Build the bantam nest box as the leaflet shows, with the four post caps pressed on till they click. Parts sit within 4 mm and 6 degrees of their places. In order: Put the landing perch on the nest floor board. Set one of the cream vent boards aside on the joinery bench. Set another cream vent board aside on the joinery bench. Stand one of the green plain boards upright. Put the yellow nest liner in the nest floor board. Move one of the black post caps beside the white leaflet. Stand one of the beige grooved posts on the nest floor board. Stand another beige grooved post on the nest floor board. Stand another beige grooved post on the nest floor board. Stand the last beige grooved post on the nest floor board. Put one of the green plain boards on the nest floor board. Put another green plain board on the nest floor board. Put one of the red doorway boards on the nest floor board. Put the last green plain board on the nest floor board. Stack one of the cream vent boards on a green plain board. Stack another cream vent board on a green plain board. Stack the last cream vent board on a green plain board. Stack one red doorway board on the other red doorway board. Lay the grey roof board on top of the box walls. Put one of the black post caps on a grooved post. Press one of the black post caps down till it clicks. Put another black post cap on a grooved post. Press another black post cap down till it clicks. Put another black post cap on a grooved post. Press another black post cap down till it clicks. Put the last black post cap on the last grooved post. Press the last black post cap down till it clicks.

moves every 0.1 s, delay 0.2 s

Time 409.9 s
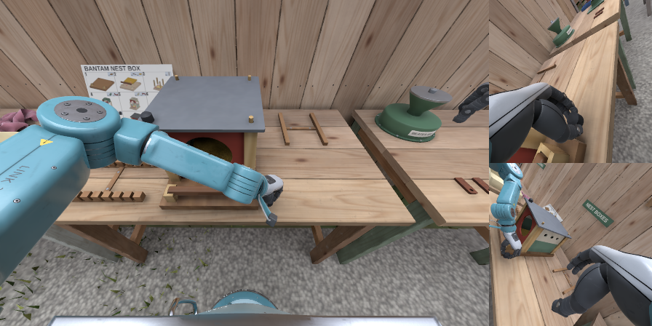C547 R603539304485597521445474579065t515507624i523587625m506587625e635520209 L523617316501600501433501426020t515471624i524435625m506436625e438541305 E500548

hold
L500494500
L499485501
L498472503e496477500
L498460504e494469499
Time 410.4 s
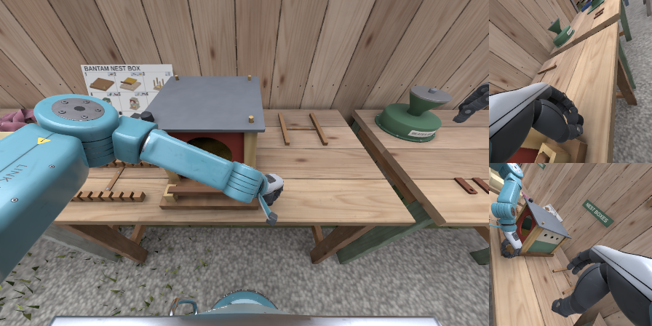C547 R603539304485597521445474579065t515507624i523587625m506587625e635520209 L523616316501600501433501426020t515471624i524435625m506436625e438541305 E500548

L498452505499500500500e492465497
L497450505e491465495
L497449505e492463493
L497448505
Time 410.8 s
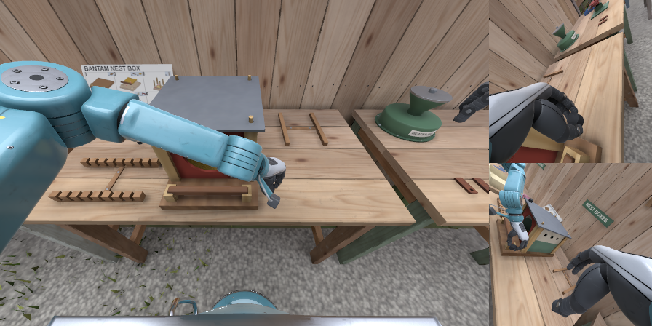C547 R603539304485597521445474579065t515507624i523587625m506587625e635520209 L522598318501600500433501426020t515471624i524435625m506436625e436529304 E500548

L498448505
L497448505
L496449506
L496449507e495475489
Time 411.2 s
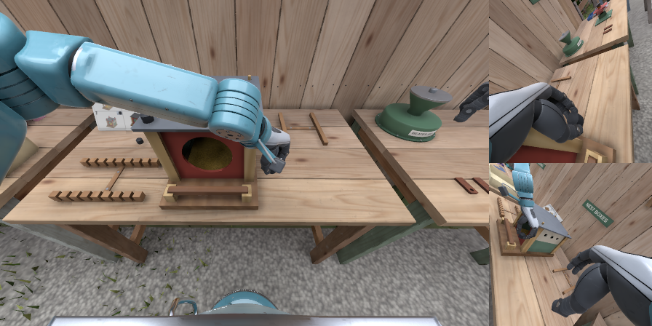C547 R603539304485597521445474579065t515507624i523587625m506587625e635520209 L521577320501600500433500426020t515471624i524435625m506436625e432515301 E500548

L495450510
L493451513
L488459521499500501500
L482473532
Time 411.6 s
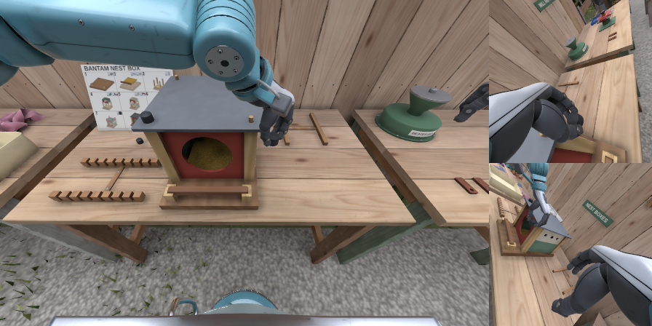C547 R603539304485597521445474579065t515507624i523587625m506587625e635520209 L519555324501600500433500426020t515471624i524435625m506436625e429505297 E500548

L478488539499499501500
L476500540499499500500
L481510532499500500500e494512504
L490517518e496509503
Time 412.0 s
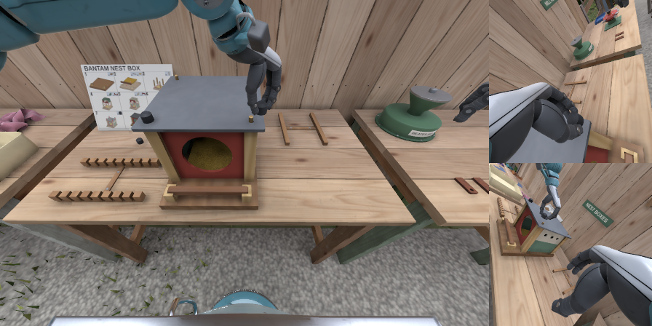C547 R603539304485597521445474579065t515507624i523587625m506587625e635520209 L511545337500600498433498426020t515471624i524435625m506436625e427505296 E500548

L497516506
L500509500
hold
hold
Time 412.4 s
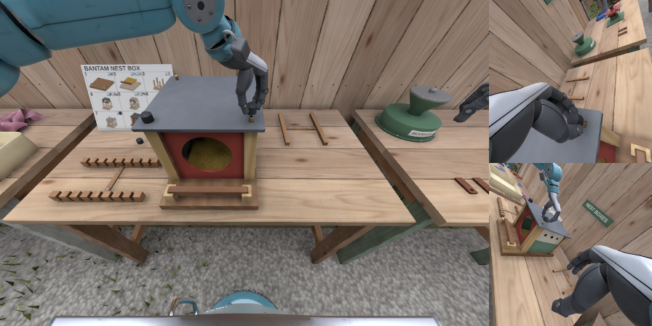C547 R603539304485597521445474579065t515507624i523587625m506587625e635520209 L507551344500600497433498426020t515471624i524435625m506436625e425509297 E500548

Lt499490498
L500500500
L501503501
L501506501
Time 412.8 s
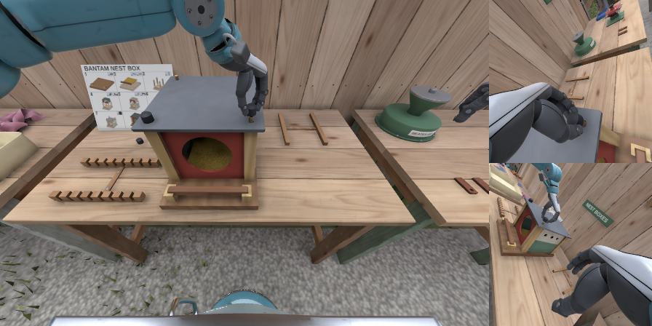C547 R603539304485597521445474579065t515507624i523587625m506587625e635520209 L507552343500600498433498426020t515471624i524435625m506436625e424509297 E500548

L501506501
L500504500
L500504500t501489497
L500504500
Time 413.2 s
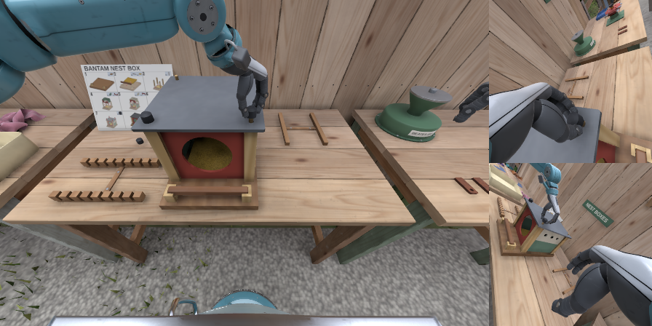C547 R603539304485597521445474579065t515507624i523587625m506587625e635520209 L507553344500600498433498426020t514471625i524436625m506436625e425510297 E500548

L500503500
hold
hold
hold
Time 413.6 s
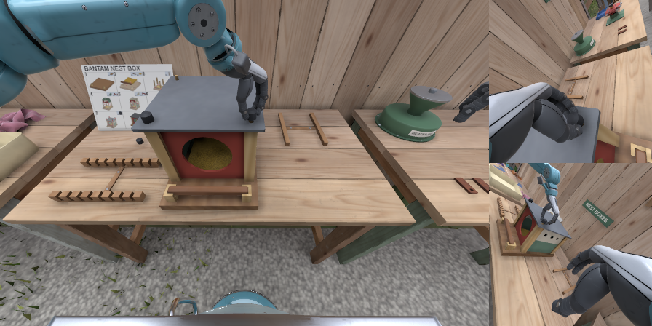C547 R603539304485597521445474579065t515507624i523587625m506587625e635520209 L507555344500600498433498426020t514471624i524436625m506436625e424511298 E500548

L500504500
L500508500t501492498i499504499m500503499
Lt500497500i500501500m500501500
Lt500501500i500499500m500499500
Lt500501500i500499500m500499500
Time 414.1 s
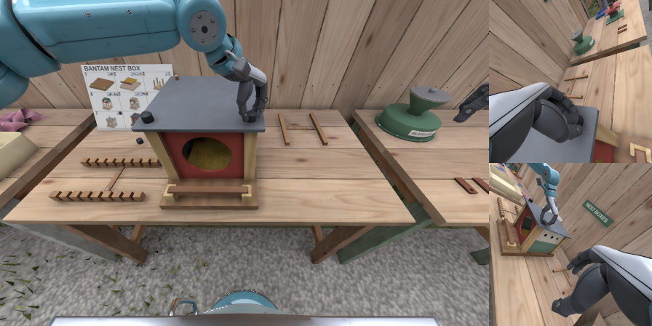C547 R603539304485597521445474579065t515507624i523587625m506587625e635520209 L507557344500600498433498426021t514471624i523435625m506436625e424512298 E500548

Lt500502500i500498500m500498500
Lt500502500i500497500m500498500
Lt500505500i500494500m500494500
Lt501505500
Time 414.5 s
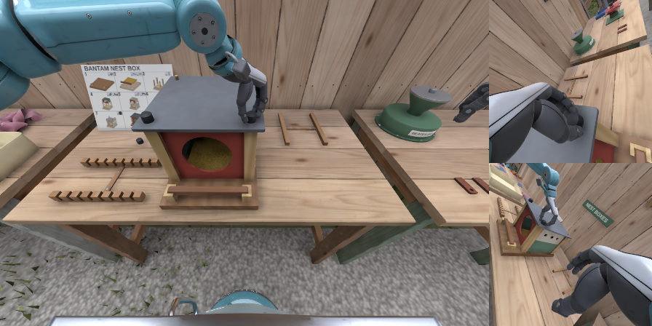C547 R603539304485597521445474579065t515507624i523587625m506587625e635520209 L507557344500600498433498426025t514474625i524434625m506434625e424512298 E500548

hold
hold
hold
hold
L500499500
